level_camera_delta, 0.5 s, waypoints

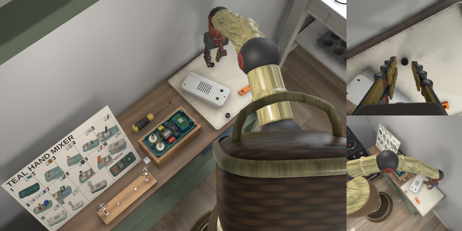R 160 1385 889, 0 100 1, 95 0 30, 33. Base. Camera 1439, -1 91 41, 100 1 0

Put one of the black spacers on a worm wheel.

R499528500500501500500 B500500500
